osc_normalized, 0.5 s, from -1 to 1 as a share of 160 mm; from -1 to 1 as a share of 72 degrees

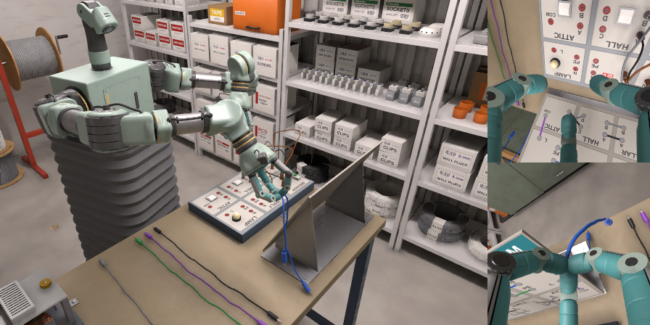R 732 -128 298, 65 -5 -76, -74 -31 -60, 0, tips 0 -9 133, 6 4 134, -6 4 134. L 442 159 282, 8 -33 -94, -34 88 -34, 50, tips 0 33 147, 29 -17 147, -29 -17 147. Base. Camera 1012 -833 841, -41 76 -50, 88 47 -1

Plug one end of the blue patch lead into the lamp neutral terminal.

[0.527, -0.167, 0.153, -0.161, -0.084, 0.359, 1.00, 0.000, 0.000, 0.000, 0.000, 0.000, 0.000, 0.000, 0.000, 0.000, 0.109, -0.524, -0.023, -0.033, -0.014, -0.204, 0.29, 0.000, 0.000, 0.000, 0.000, 0.000, 0.000, 0.000, 0.000, 0.000, 0.000, 0.000, 0.000]
